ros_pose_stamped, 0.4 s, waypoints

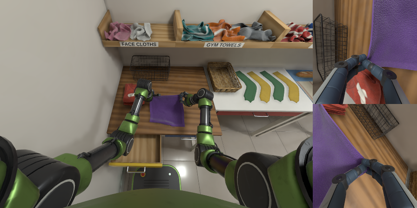R 660 -198 885, 75 28 -60, 64 -51 57, 0, tips 0 -3 144, 12 1 146, -12 5 147. L 673 35 886, 65 -16 -75, -75 1 -66, 0, tips 0 1 144, 12 -5 148, -12 -3 145. Base. Head 0 57. Camera 104 -1 1639, 54 0 -84, 0 -100 0
right_pose: {position: {x: 0.6596, y: -0.1976, z: 0.8853}, orientation: {x: 0.750, y: 0.485, z: 0.440, w: 0.096}}
right_gripper: {position: 0.0000}
right_thumb: {thumb_x: 0.0000, thumb_y: -0.0030, thumb_z: 0.1442}
right_index: {index_x: 0.0115, index_y: 0.0011, index_z: 0.1457}
right_middle: {middle_x: -0.0115, middle_y: 0.0049, middle_z: 0.1466}
left_pose: {position: {x: 0.6730, y: 0.0352, z: 0.8863}, orientation: {x: -0.636, y: 0.685, z: -0.299, w: 0.194}}
left_gripper: {position: 0.0000}
left_thumb: {thumb_x: 0.0000, thumb_y: 0.0012, thumb_z: 0.1441}
left_index: {index_x: 0.0115, index_y: -0.0048, index_z: 0.1480}
left_middle: {middle_x: -0.0115, middle_y: -0.0033, middle_z: 0.1445}
base: {forward: 0.0000, left: 0.0000, turn_left: 0.000}
head: {pan: 0.000, tilt: 0.999}

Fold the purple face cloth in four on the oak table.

right_pose: {position: {x: 0.6945, y: -0.1994, z: 0.8817}, orientation: {x: 0.750, y: 0.485, z: 0.439, w: 0.096}}
right_thumb: {thumb_x: 0.0000, thumb_y: 0.0249, thumb_z: 0.1250}
right_index: {index_x: 0.0115, index_y: -0.0211, index_z: 0.1326}
right_middle: {middle_x: -0.0115, middle_y: -0.0193, middle_z: 0.1331}
left_pose: {position: {x: 0.7070, y: 0.0333, z: 0.8837}, orientation: {x: -0.635, y: 0.684, z: -0.301, w: 0.197}}
left_thumb: {thumb_x: 0.0000, thumb_y: -0.0091, thumb_z: 0.1382}
left_index: {index_x: 0.0115, index_y: 0.0088, index_z: 0.1414}
left_middle: {middle_x: -0.0115, middle_y: 0.0025, middle_z: 0.1425}
base: {forward: -0.0005, left: 0.0000, turn_left: 0.000}
head: {pan: 0.000, tilt: 0.998}
